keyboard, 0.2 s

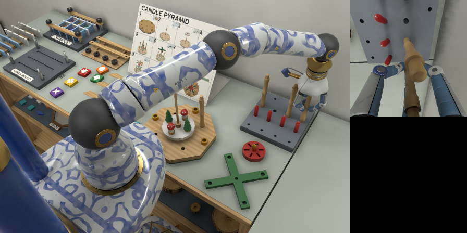R 383 778 755, 5 100 7, 92 -7 39, 11, tips 0 -13 146, 11 6 146, -13 7 146. Base. Camera 879, -6 72 69, 100 8 0

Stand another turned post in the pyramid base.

> r25 x11
